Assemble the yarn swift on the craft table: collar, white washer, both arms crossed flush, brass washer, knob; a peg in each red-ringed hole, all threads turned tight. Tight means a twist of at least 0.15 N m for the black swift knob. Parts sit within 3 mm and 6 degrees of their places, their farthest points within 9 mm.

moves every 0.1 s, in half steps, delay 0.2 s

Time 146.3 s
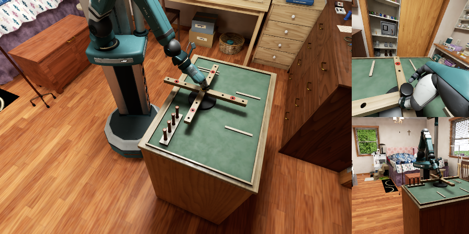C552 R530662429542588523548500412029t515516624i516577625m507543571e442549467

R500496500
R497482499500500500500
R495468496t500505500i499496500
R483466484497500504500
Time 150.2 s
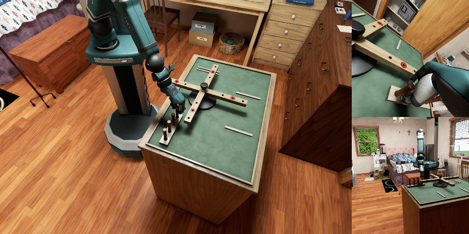C552 R497670396499600499571500430014t515526625i515567625m507543574e435550455

Rt500505500
Rt500505500i501495500
Rt501503499i501496499
Rt501509497i502491497m500500498
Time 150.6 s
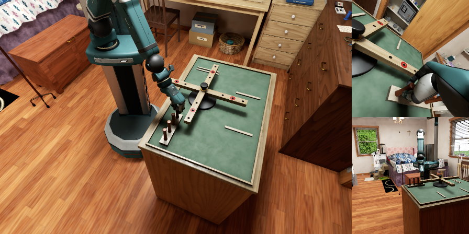C552 R497670396499600498571500430005t515533625i515562626m507543574e435550455

Rt501514494i502486494m500500497
Rt501515495i502486495m500500497
R500492500t501516495i502485495m500500497
R500476500m500500497
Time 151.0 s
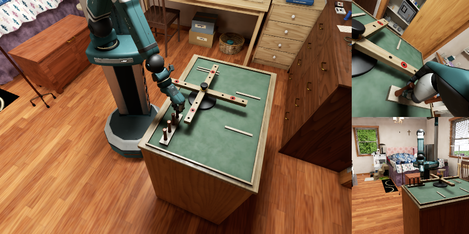C552 R497670396499600499571500430003t515534624i516561625m507544572e435550455

R503456501m500500497
R505438502500498500500m500500497
R522426507500496500500
R548420514500492500500m500500497
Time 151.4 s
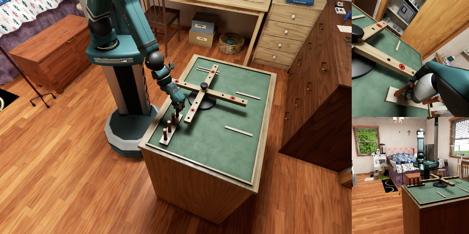C552 R497666396499600499571500430002t515535624i515561625m507544569e433548457

R574428520500486500500
R594446526501484502500m500500497
R607462528500482500500
R613474532500482500500
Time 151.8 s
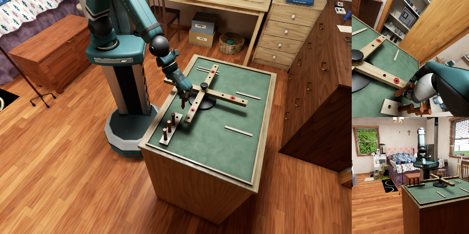C552 R506650399499600498575499434002t515535624i515561625m507544565e430544463

R612482534500482500500m500501499
R615490535500484500500
R615494535499484498500
R615500535499486498500
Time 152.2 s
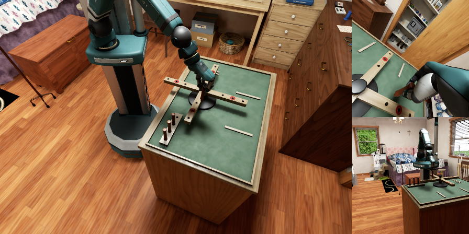C552 R531644405498600498584501446003t515535624i515561625m507544563e443551462

R610506533501488497500
R604514532501488497500
R583522525499490498500
R554528517499494498500
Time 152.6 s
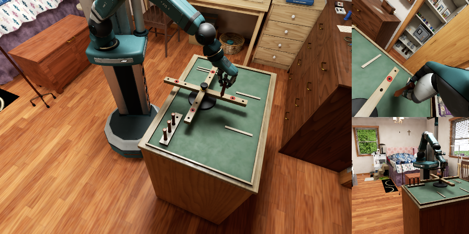C552 R552644411499600499589501454003t515535624i515561625m507545563e453559461

R527524509
hold
hold
hold
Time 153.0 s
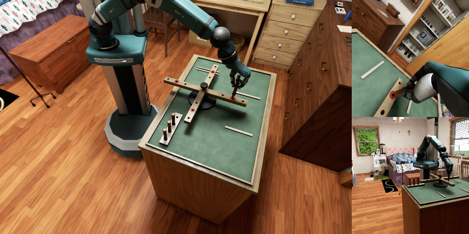C552 R564649414499600498591500458003t515535624i515561625m507545563e462568461

hold
R499504503
R497510504499500498500
R496510502
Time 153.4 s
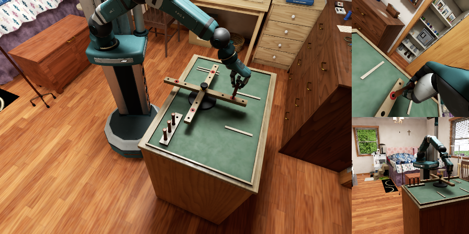C552 R565649414500600498591500458003t515535624i515561625m507545563e462569461

R498508501
R500508500
R500508500
hold
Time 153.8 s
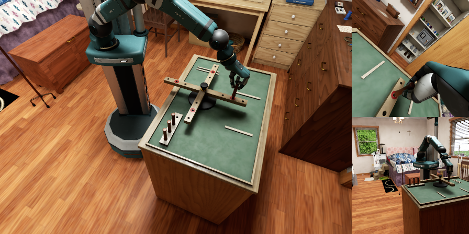C552 R564651415500600498591499458003t515535624i515561625m507545563e462568461

hold
R500508500t502518493i503482493
R500514500t503523490i504476490
R498518501t503524490
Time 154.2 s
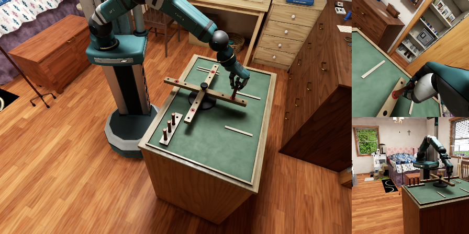C552 R564652415500600498591499458003t515535624i515561625m507545563e462569461

R497520499i502475489
R497522499t505522491i495475488
R497522499t510521491
R497518499t513523491i502476490
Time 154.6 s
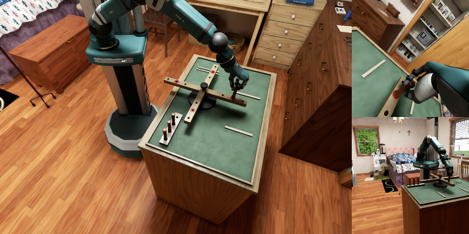C552 R564654415501600498591498458000t511538623i524559625m507545563e462570461

hold
hold
hold
R501504502
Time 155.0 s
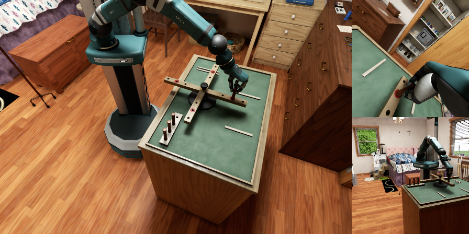C552 R564656415501600498591498458002t513535624i516560625m507545563e463570460

R501500506t506519493i503482493
R500498504500498500500t502507498i501494498
Rt499499500i500501500
R500500500500500500500t500497500i500503500
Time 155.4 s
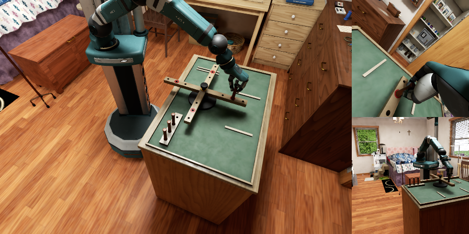C552 R564656415501600498591499458002t514535624i516560625m507545563e463570461

Rt500495500i500504500
Rt501491500i500507500m500499505
Ri500505500m500499504
Rt501496500m499500506
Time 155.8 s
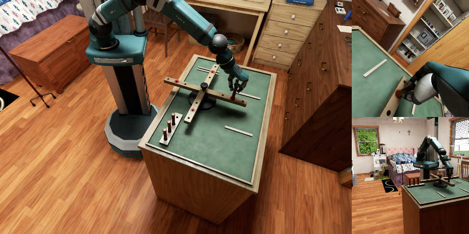C552 R564656415500600498591499459007t514532624i515564625m507545563e463570461

Rm499500506
Rm500500503
Rm500500502
R500498500m500500502
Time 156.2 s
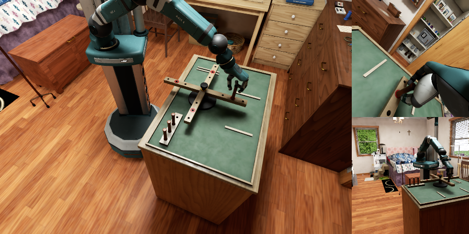C552 R564656415500600498591499459016t515525624i516569625m506544570e463570461

hold
Rm500500502
R500496500m500500502
R500484500
R497468499
R492452497
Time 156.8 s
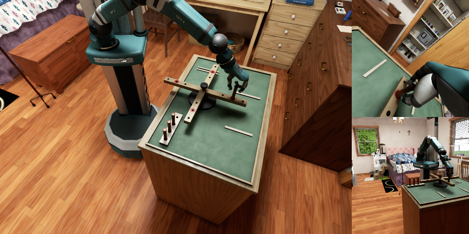C552 R565655415500600498591499459016t515525624i516569625m506543574e463570461

R480448492500502500500
R457460482500506500500
R433478471500510500500
R413494462501512502500
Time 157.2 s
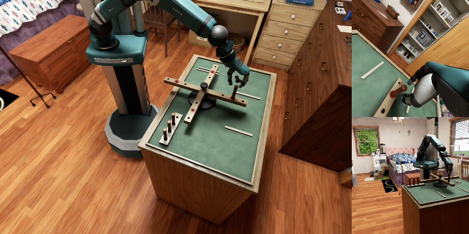C552 R562646414501600498591498458016t515525624i516569625m506543574e460566462

R400504459501514502500
R397512457501514502500
R396516455500516500500
R397520454501516502500
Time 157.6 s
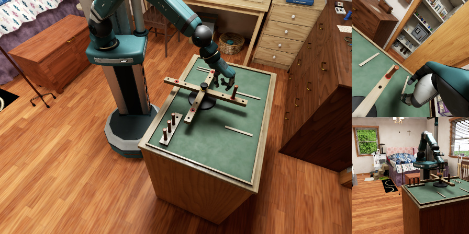C552 R544645407500600498586499450016t515525624i516569625m506543574e450556461

R397522454501516502500
R400524455501516502500
R398526456501518502500
R398530456501518502500
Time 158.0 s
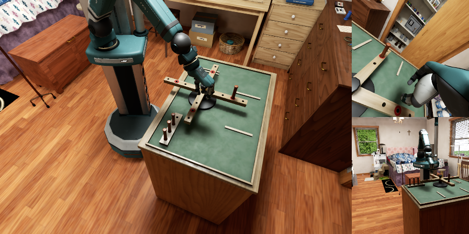C552 R520650397500600498579499439016t515525624i516569625m506543574e438549460

R400534455500518500500
R406538458500518500500
R418542464501516502500
R444546475501510502500
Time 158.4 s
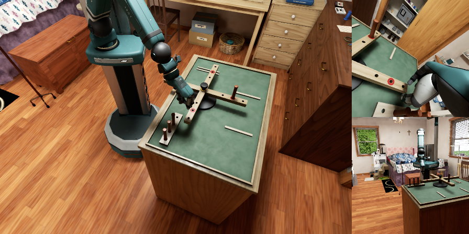C552 R500657389499600499570499429016t515525624i516569625m506543574e432547457

R468550485500506500500
R487546493
R494538497
R497524499
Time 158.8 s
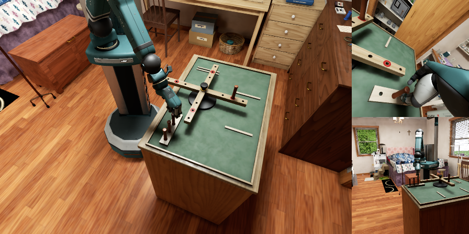C552 R493665386499600499566500425016t515525624i516569625m506543574e431549453

hold
hold
hold
R501502497
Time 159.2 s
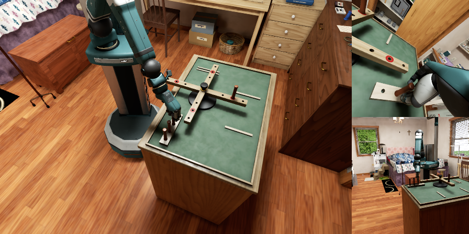C552 R492670386499600499566500425016t515525624i516569625m506543574e433551451

R502504499t500504500i499495500
hold
Rt500504500i500495500
Rt500503500i501494500
Rt500503500i501494500
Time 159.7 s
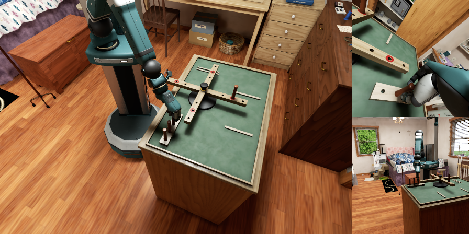C552 R493670386499600499566500425012t515528624i515566626m506543574e434552451

Rt500503500i500494500
Rt500501501i500498500
Rt501504499i501494498m500500499
Rt501511497i502489496m500500497
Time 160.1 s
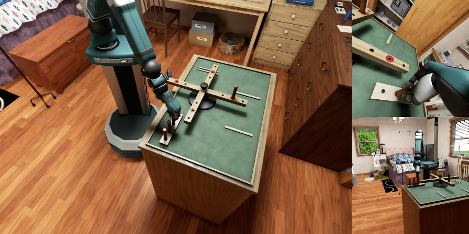C552 R493670386499600499566500425006t515531624i516560626m506544574e434552451

Rt502516494i503485494
R500498500t501515495m500500497
R500484500t501516495i502485495m500500497
R499468503m500500497
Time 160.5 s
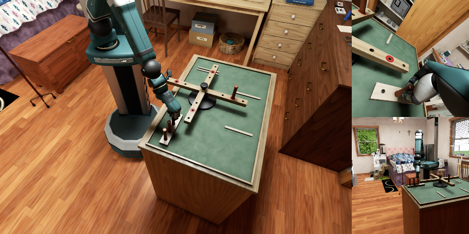C552 R493670386499600499566500425004t516532624i517558625m506544572e434552451

R501454515500498500500m500500497
R503450532500494500500
R512448559500488500500i503484494m500500497
R522454586501484502500
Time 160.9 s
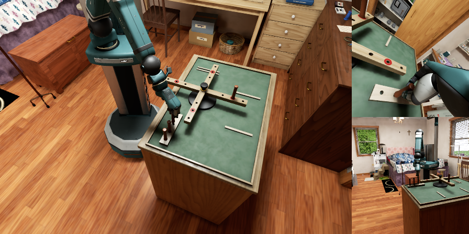C552 R493665387499600499566500425004t515532624i516558626m506544568e431549454

R531458599500480500500
R539466601500478500500m500500497
R546470602502478499500
R551474604503476501500
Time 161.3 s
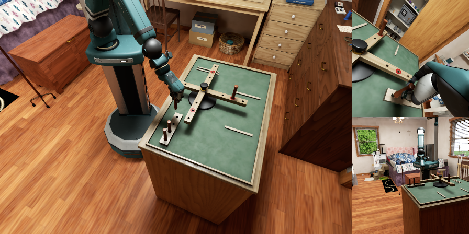C552 R496655402499600498574499433004t515532624i516558626m506544566e427542465

R558478603503474501500
R561480601500474500500
R567482598502476499500
R571484598502476499500
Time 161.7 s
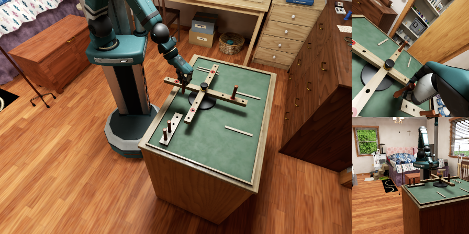C552 R508649425499600498586500448004t515532624i516558626m507544563e426539475

R574488595502476499500
R577490593500476500500
R580494589500476500500
R584496585502478499500
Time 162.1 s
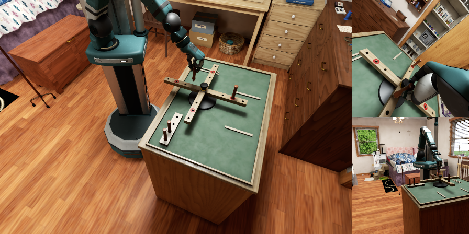C552 R522646443499600498593500464004t515532624i516558626m507544563e430540479

R584504576502482499500
R578512563502486499500
R557520545501490497500
R536522526501494497500
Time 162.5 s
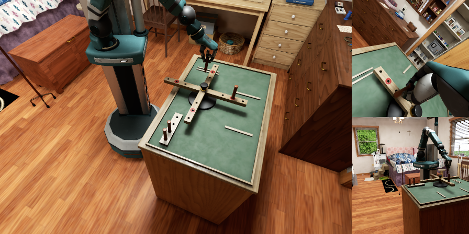C552 R537645457499600498597500477004t515532624i516558626m507544563e438543481

R515516512
hold
hold
hold
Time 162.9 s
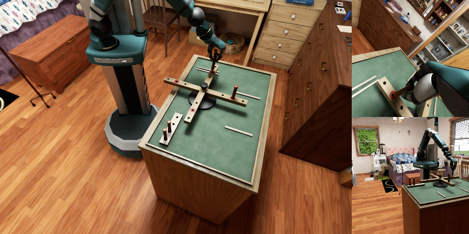C552 R545649464500600498598500481004t515532624i516558626m507544563e445547482

R501504502
R504508503501500497500
R503510501
R500508500
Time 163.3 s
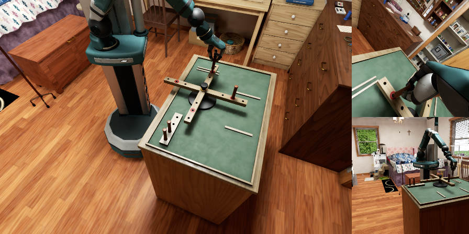C552 R545650464500600498598500481004t515532624i516558626m507544563e445547482

R500508500
R500508500
hold
hold
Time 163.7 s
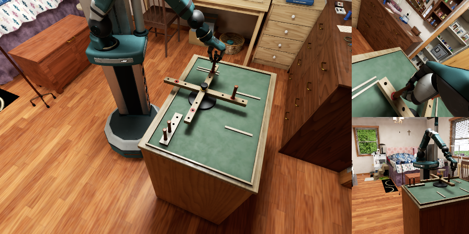C552 R546651464501600498598499481004t515532624i516558626m507544563e446548481

hold
R499508498t503522492i504478490m500501500
R499514498t503525491i504476489
R497518499500500500500t503526490i505475489
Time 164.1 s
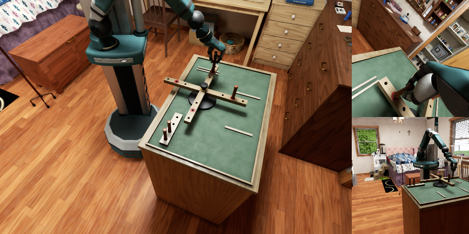C552 R546652464501600498598499481004t515532624i516558626m507544563e446548481

R497520499
R497522499
R496524497t503525490
hold
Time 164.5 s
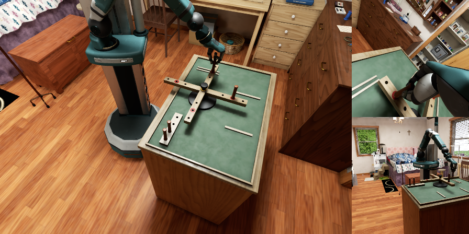C552 R546654464502600498598498481003t515533624i516558625m507545563e447548481

hold
hold
R496502500
R494498501t502519494i504480492
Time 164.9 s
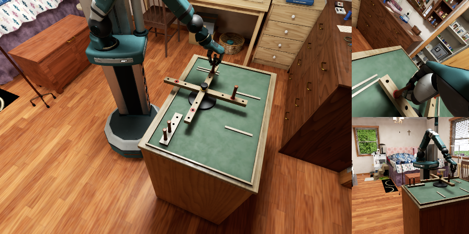C552 R545656464502600498598498481003t516533624i516558626m507545563e448549481

R495498503t500506498i501493498
Rt500499500i499501500
Rt500497500i498503500
Rt500496500i499505500
